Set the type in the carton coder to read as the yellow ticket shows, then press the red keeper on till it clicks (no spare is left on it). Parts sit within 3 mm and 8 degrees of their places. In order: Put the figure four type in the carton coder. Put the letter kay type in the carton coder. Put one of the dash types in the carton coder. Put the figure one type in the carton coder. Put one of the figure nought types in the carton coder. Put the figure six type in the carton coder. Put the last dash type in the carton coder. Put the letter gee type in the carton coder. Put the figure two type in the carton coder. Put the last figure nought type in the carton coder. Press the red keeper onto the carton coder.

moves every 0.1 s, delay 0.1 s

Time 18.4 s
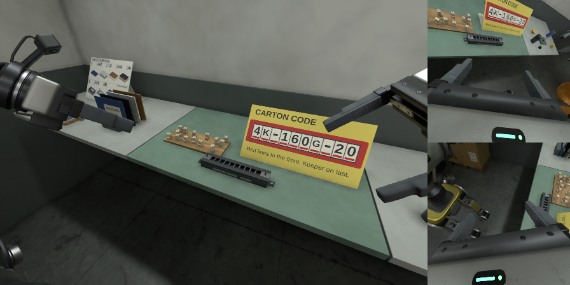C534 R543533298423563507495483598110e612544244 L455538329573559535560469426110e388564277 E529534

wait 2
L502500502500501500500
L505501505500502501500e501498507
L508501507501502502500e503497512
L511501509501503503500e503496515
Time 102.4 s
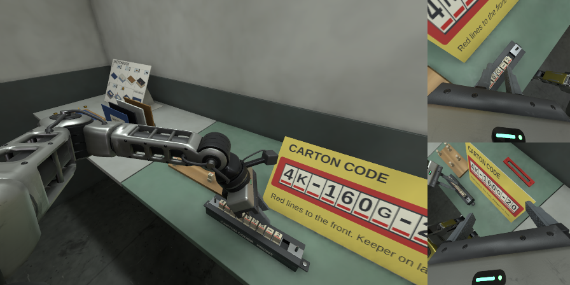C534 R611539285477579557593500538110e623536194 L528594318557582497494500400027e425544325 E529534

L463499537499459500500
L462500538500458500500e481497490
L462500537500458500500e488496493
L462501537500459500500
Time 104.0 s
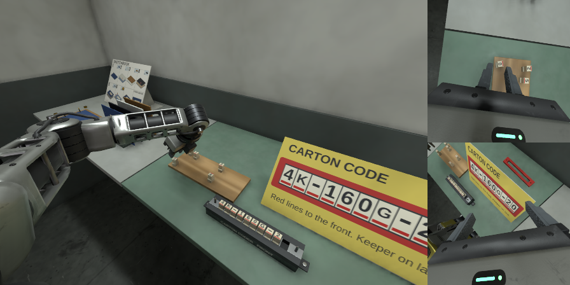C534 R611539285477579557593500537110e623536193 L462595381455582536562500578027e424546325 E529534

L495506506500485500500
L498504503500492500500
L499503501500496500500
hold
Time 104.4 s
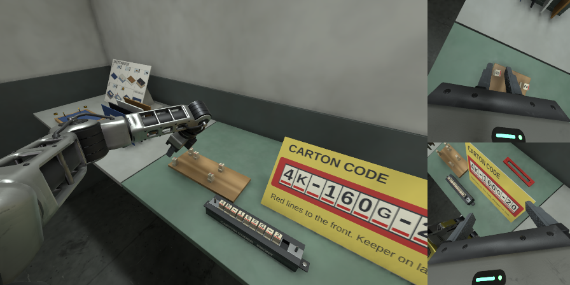C534 R611539285477579557593500538110e623536193 L458597384448582523541500591027e431547326 E529534

hold
hold
L501506501
L502513502500499500500
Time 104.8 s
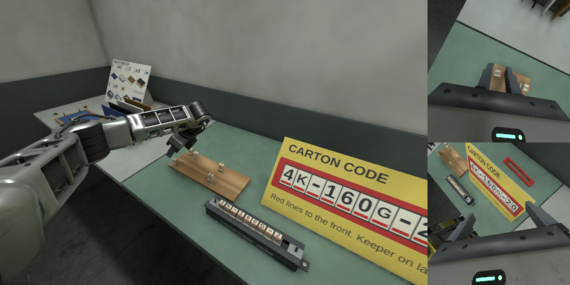C534 R611539285477579557593500538110e623536194 L458598384448582523540500592027e431548327 E529534

L502517502
L500517501
L500513500
L500509500
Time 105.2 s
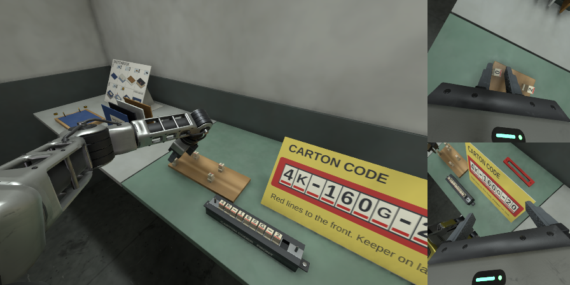C534 R611539285477579557593500538110e623536194 L459606385447582522539500592027e433551326 E529534

L500505500
L500502500
hold
hold
L500500500500500500483
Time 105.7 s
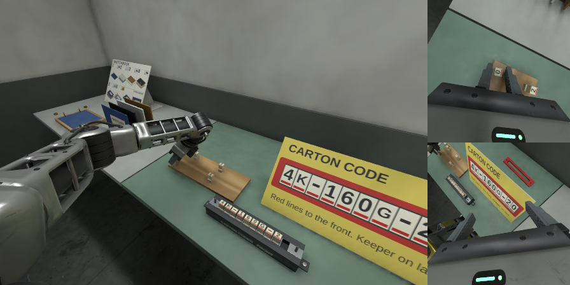C534 R611539285477579557593500538110e623536194 L459607385447582522539500592027e434551326 E529534

hold
hold
hold
L500499500
L500492500
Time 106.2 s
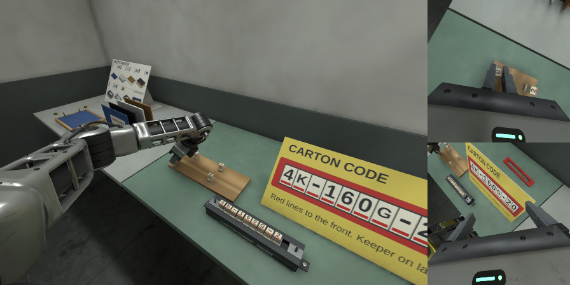C534 R611539285477579557593500538110e623536194 L459607385447582522539500592014e434551326 E529534

L500483500500501500500
L502474498500507500500
L506470494500515500500
L516475484500528500500
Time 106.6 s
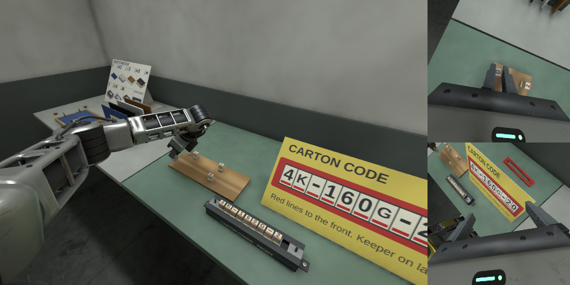C534 R611539285477579557593500538110e623536193 L460598384449582527546500589014e431549326 E529534

L527484473500539500500
L535491466500543500500
L539496462500544500500e480492492
L542499460499544500500
